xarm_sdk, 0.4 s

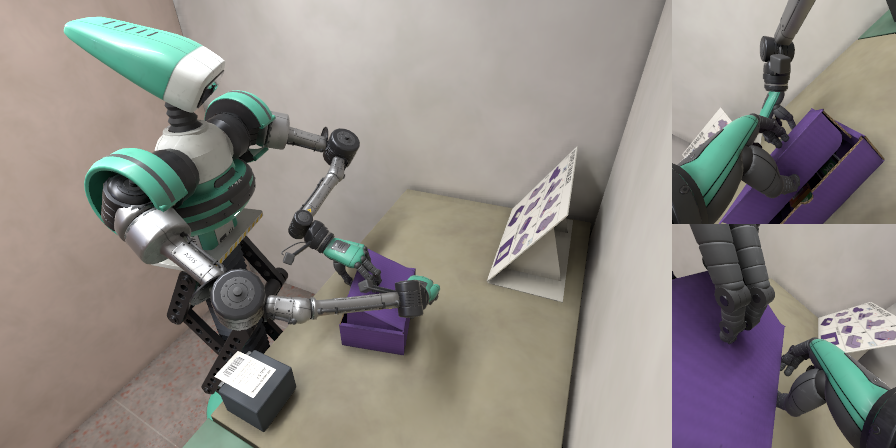R 536 3 63, -4 21 -98, 10 97 20, 30, tips 15 24 124, 24 69 125, 6 69 125, -10 41 66, -21 39 60. L 410 -6 119, 37 4 -93, -91 21 -35, 51, tips 14 -13 124, 24 -80 125, 6 -77 125, -10 -41 62, -21 -40 56. Base. Camera 646 -701 792, -32 77 -55, 94 32 -10
right.set_servo_cartesian([536.4, 3.0, 63.1, 168.2, -3.2, 175.0])
right.set_gripper_position(266)
right.move_thumb(15.2, 24.1, 124.4)
right.move_index(23.8, 69.1, 125.0)
right.move_middle(6.2, 69.1, 125.1)
right.move_ring(-9.8, 40.6, 65.8)
right.move_little(-21.0, 39.3, 59.6)
left.set_servo_cartesian([409.8, -6.5, 118.5, -159.2, 6.5, -100.7])
left.set_gripper_position(448)
left.move_thumb(13.9, -12.8, 124.4)
left.move_index(23.9, -79.7, 125.2)
left.move_middle(6.0, -77.1, 124.6)
left.move_ring(-9.7, -41.2, 61.7)
left.move_little(-21.4, -39.7, 55.9)
base.move(0.0, 0.0, 0.0)

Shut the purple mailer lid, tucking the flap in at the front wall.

right.set_servo_cartesian([536.0, 3.2, 63.0, 168.2, -3.2, 175.0])
right.set_gripper_position(253)
right.move_thumb(17.4, 26.1, 124.4)
right.move_index(24.0, 69.3, 125.0)
right.move_ring(-9.8, 40.7, 65.3)
right.move_little(-21.4, 39.2, 59.0)
left.set_servo_cartesian([386.6, -9.0, 106.2, -161.5, 6.0, -101.4])
left.set_gripper_position(337)
left.move_thumb(15.0, -15.7, 124.4)
left.move_index(23.8, -76.5, 125.0)
left.move_middle(6.1, -75.3, 124.3)
left.move_ring(-9.7, -41.0, 59.4)
left.move_little(-21.4, -40.7, 53.9)
base.move(-0.1, -0.1, 0.0)
